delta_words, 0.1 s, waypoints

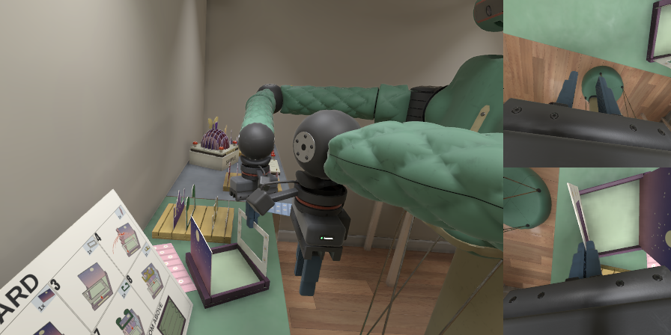R 34 372 639, 4 100 -7, -90 0 -44, 1. L 106 294 352, 0 100 0, -3 0 100, 31. Camera 519, 3 33 94, 100 -8 0

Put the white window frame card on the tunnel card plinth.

R left 1 close 1 L right 0 tipaway 0
